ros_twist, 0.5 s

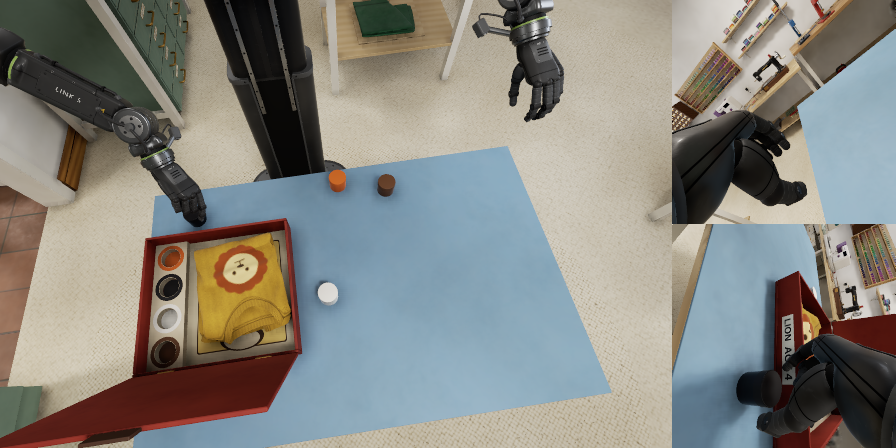R 289 -201 851, 33 -26 -91, 62 79 0, 37, tips 13 5 105, 13 74 105, 5 37 63, -9 34 56, -18 33 50. L 237 509 1003, 25 6 -97, -95 -19 -26, 40, tips 12 -13 104, 18 -66 105, 3 -66 105, -10 -66 102, -23 -68 92. Base. Camera 666 118 1529, -40 1 -91, 11 99 -4

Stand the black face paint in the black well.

right_twist: {linear: {x: 0.001, y: 0.001, z: -0.024}, angular: {x: 0.00, y: 0.00, z: -0.02}}
right_gripper: {position: 0.038}
right_thumb: {thumb_x: 0.000, thumb_y: 0.000, thumb_z: 0.000}
right_index: {index_x: 0.000, index_y: -0.003, index_z: 0.000}
right_middle: {middle_x: 0.000, middle_y: 0.000, middle_z: 0.000}
right_ring: {ring_x: 0.000, ring_y: 0.000, ring_z: 0.000}
right_little: {little_x: 0.000, little_y: 0.000, little_z: 0.000}
left_twist: {linear: {x: 0.000, y: 0.000, z: 0.000}, angular: {x: 0.00, y: 0.00, z: 0.00}}
left_gripper: {position: 0.040}
left_thumb: {thumb_x: 0.000, thumb_y: 0.000, thumb_z: 0.000}
left_index: {index_x: 0.000, index_y: 0.000, index_z: 0.000}
left_middle: {middle_x: 0.000, middle_y: 0.000, middle_z: 0.000}
left_ring: {ring_x: 0.000, ring_y: 0.000, ring_z: 0.000}
left_little: {little_x: 0.000, little_y: 0.000, little_z: 0.000}
cmd_vel: {linear: {x: 0.000, y: 0.000}, angular: {z: 0.000}}
